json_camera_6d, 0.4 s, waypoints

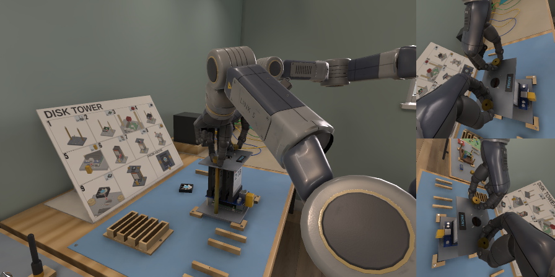R 73 19 674, -2 96 28, -87 12 -47, 17, tips 15 30 124, 23 62 125, 6 62 125, -10 41 57, -22 41 52. L 24 48 573, -2 96 27, 21 27 -94, 17, tips 15 -30 124, 24 -61 125, 6 -62 124, -10 -41 57, -21 -41 52. Base. Camera 362, 2 -96 -27
{"right": {"position": [0.073, 0.019, 0.674], "rotation": [0.489, 0.252, -0.835, -0.872, 0.123, -0.474], "gripper": 0.017, "thumb": [0.015, 0.030, 0.124], "index": [0.023, 0.062, 0.125], "middle": [0.006, 0.062, 0.125], "ring": [-0.010, 0.041, 0.057], "little": [-0.022, 0.041, 0.052]}, "left": {"position": [0.024, 0.048, 0.573], "rotation": [0.977, -0.037, 0.208, 0.210, 0.268, -0.940], "gripper": 0.017, "thumb": [0.015, -0.030, 0.124], "index": [0.024, -0.061, 0.125], "middle": [0.006, -0.062, 0.124], "ring": [-0.010, -0.041, 0.057], "little": [-0.021, -0.041, 0.052]}, "base": [0.000, 0.000, 0.000]}

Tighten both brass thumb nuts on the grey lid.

{"right": {"position": [0.073, 0.019, 0.673], "rotation": [-0.197, 0.266, -0.944, -0.980, -0.070, 0.185], "gripper": 0.002, "thumb": [0.017, 0.047, 0.119], "index": [0.022, 0.054, 0.123], "middle": [0.006, 0.053, 0.122], "ring": [-0.010, 0.043, 0.056], "little": [-0.022, 0.042, 0.051]}, "left": {"position": [0.023, 0.048, 0.573], "rotation": [0.869, 0.152, -0.471, -0.495, 0.226, -0.839], "gripper": 0.002, "thumb": [0.016, -0.047, 0.119], "index": [0.023, -0.053, 0.122], "middle": [0.006, -0.056, 0.122], "ring": [-0.010, -0.042, 0.057], "little": [-0.021, -0.041, 0.052]}, "base": [0.000, 0.000, 0.000]}
